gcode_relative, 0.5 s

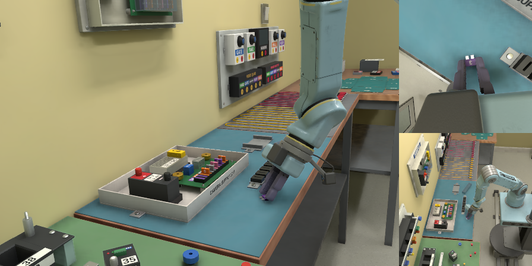R 446 183 12, 41 38 -83, 69 -73 0, 17. Base. Camera 230 855 342, 47 -84 -27, -88 -47 -6

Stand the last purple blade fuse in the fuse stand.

G91 G1 X2.2 Y-13.9 Z18.3 A-6.7 B0.9 C2.5 S0.0
